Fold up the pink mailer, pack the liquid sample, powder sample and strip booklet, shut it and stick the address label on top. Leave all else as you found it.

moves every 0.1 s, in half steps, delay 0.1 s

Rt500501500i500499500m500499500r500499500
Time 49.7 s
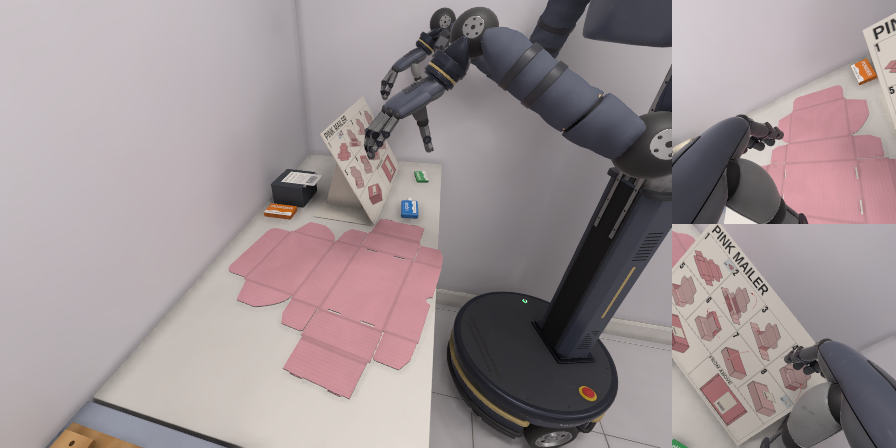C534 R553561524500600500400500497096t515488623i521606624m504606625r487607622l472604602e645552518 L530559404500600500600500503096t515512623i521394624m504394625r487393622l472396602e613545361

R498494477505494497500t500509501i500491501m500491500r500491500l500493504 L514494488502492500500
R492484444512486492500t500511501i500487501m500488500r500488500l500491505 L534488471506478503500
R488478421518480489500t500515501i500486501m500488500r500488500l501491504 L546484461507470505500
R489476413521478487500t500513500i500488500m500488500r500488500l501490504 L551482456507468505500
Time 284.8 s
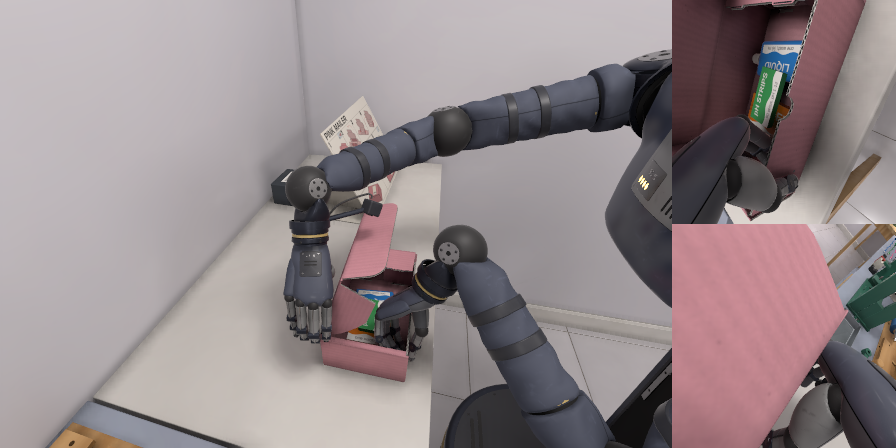C534 R490610345500599515499515401064t515508624i520589625m504585625r488586622l472588609e551552405 L525626335503589455575468443000t516461623i520446624m504451621r487448622l477443609e573611280

Ri502492500 L496510491515492486500t502472487i499523488m500500501l478494501e498498479
Ri502491501 L494512489513492486500e501500482
hold
Ri502490501 Lt502471486i499521489m500501499
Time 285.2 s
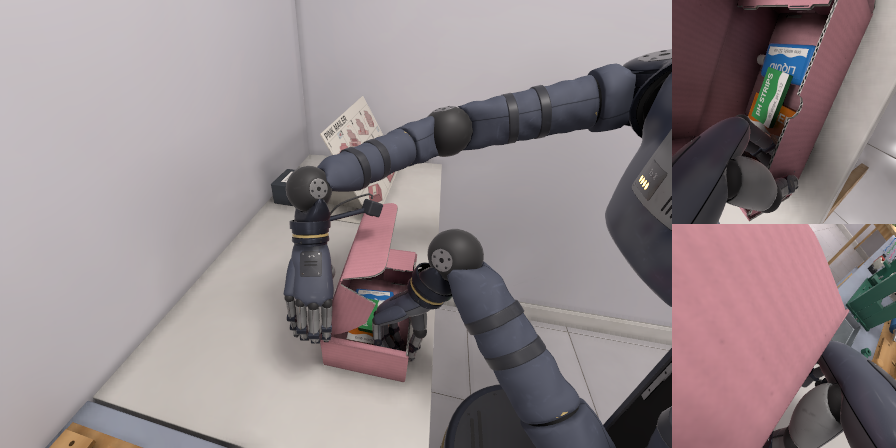C534 R490611345500599515498515401064t515508624i520589625m504585625r488586622l472588609e551552405 L525626335509592463575469441000t516462624i521446624m504451622r487448622l479443609e571610277

hold
Ri502489500 Li499522488
R501514508i502488500 L497512491501496496500
R501508506 L499510496494498501500e484494487
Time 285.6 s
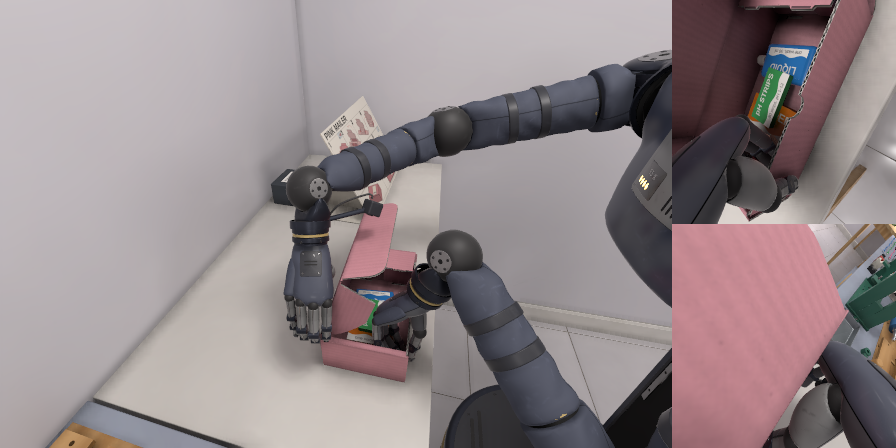C534 R490611345500599514498514401064t515508624i521588625m504585625r488586622l472588609e551552405 L525626335509592462575469441000t516462624i520446624m504451621r487448622l478443609e571610277

R501500506i502487500 L500508498491500504500e472488485
R503492507
R505488505 L498504498m500499501l476496500
R504490503
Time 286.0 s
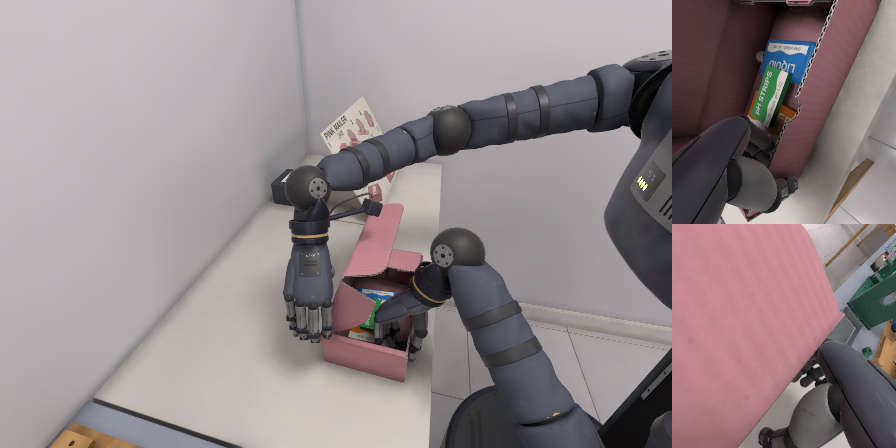C534 R490610345500599517498517401062t515508624i522584626m504585625r488586622l472588609e551551406 L525626335506590457575468442000t515462624i520447624m504451621r487447622l478442610e567609275

Lt503471486m500501500
Ri501492499
Ri500493499
R495490503500500500500t500494500i501500500m500506500r500506500l500504499
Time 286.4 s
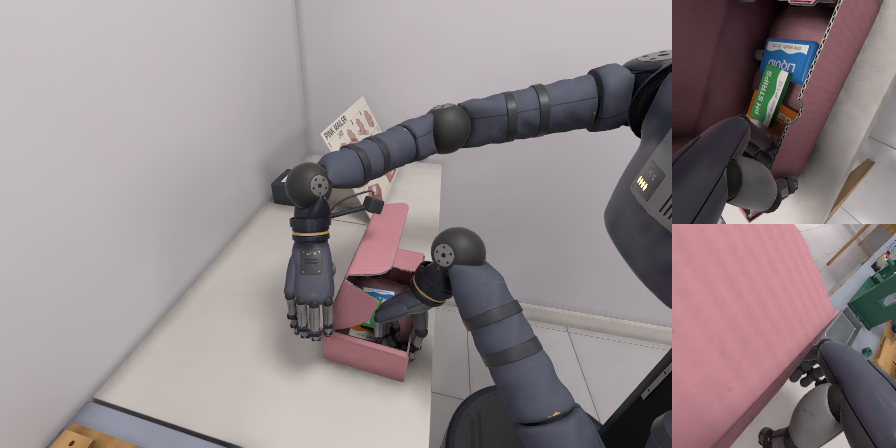C534 R490609345500598517498517402062t515508624i522583625m504585625r488586622l472588609e551551406 L525626335505590457575468442000t515462624i520447624m504452622r487447622l478442610e567609275

R482474501498502500500t500486500i501510501m500514500r500514500l500511496
R467454504494508501500t500484500i500518501m500519500r500519500l500514494 Li500520490m500499500
R464438520488516500500t500486499i499517499m500515500l500512494 Li500521489
R469428539484522499500e503470537
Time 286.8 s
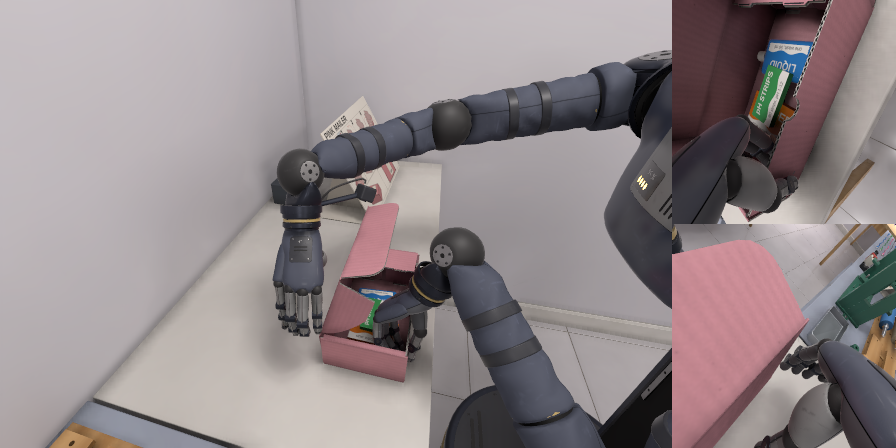C534 R485600347501599513492513401096t515491624i522600626m504604626r487605622l472602603e550547405 L525626335506590458575468442000t515462624i520447624m504451622r487447622l477441610e567609275

R482422556486522499500i499506498m500502500l500502499 L500506498500498498500
R499420565490520500500
R510422571492520501500
R519424573492518499500
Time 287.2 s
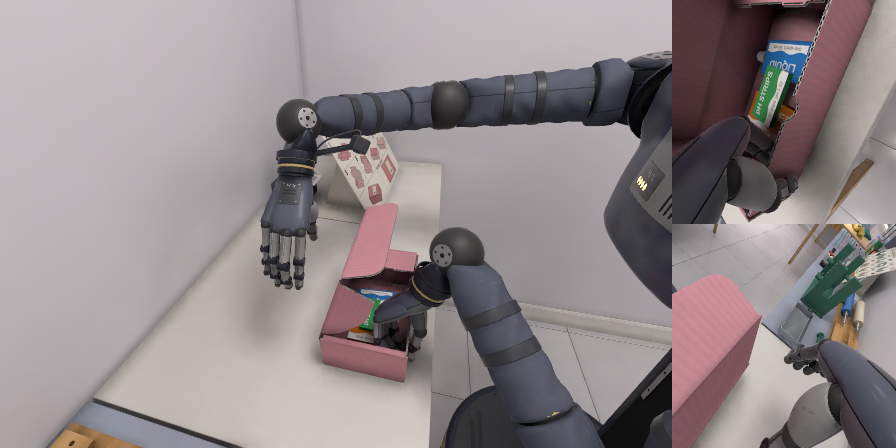C534 R483583360501600504476504403096t515488623i521606624m504606626r487606622l472604602e554541420 L525626335506590458575468442000t515462624i520447624m504451622r487447622l477441610e567609275

R534430571494516499500e540474584
R549438568496516501500e549474590
R566450561497512506500
R582462555497508508500
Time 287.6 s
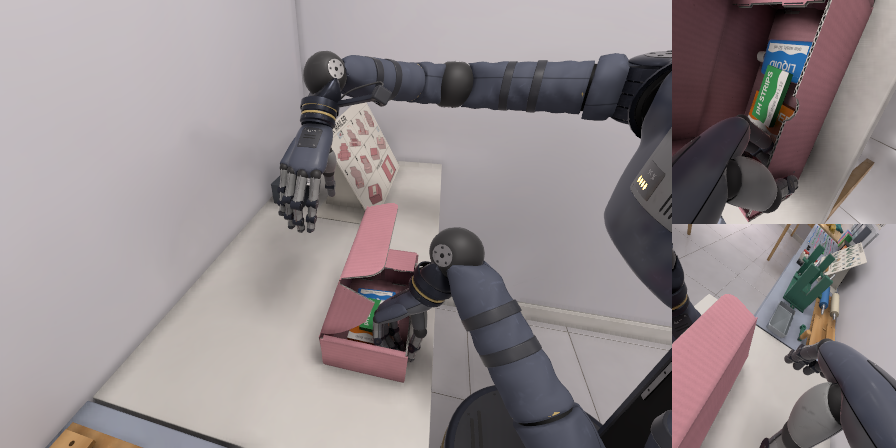C534 R494569374499600500465499406096t515488623i521606624m504606626r487606622l472604602e565536440 L525626335506590458575468442000t515462624i520447624m504451622r487447622l477441610e567609275

R591474549499506508500
R596482542499506508500
R598486540501504508500e587496568
R598488540501504508500e594496564
